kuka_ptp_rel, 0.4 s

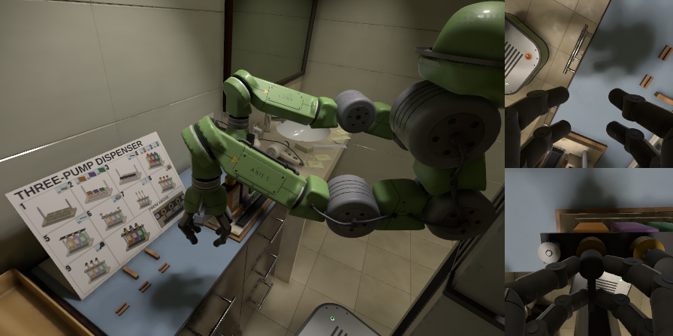R joints -43 45 44 14 135 127 -108, 517 211 223, 1 1 -100, 27 -96 -1, 16, tips 18 -13 144, 18 19 145, -18 11 146, -18 -6 146. L joints 35 -29 93 51 64 -152 -110, 390 416 182, 1 0 -100, 75 66 1, 36, tips 18 26 146, 18 -27 146, -18 -25 146, -18 26 146. Torso joints 759. Base. Camera 32 679 650, 56 -64 -52, -71 -69 8

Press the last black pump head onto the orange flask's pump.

R: PTP_REL {A1 -0.04, A2 -0.70, A3 1.76, A4 -0.27, A5 -0.72, A6 1.10, A7 -0.65}
R: GRIP(20.6)
R: SET_thumb({thumb_x 0.0, thumb_y -14.9, thumb_z 5.6})
R: SET_index({index_x 0.0, index_y 19.0, index_z 8.5})
R: SET_middle({middle_x 0.0, middle_y 19.1, middle_z 9.4})
R: SET_ring({ring_x 0.0, ring_y -19.0, ring_z 9.9})
L: PTP_REL {A1 0.03, A2 -0.79, A3 0.39, A4 0.55, A5 0.08, A6 -0.08, A7 0.03}
L: GRIP(35.9)
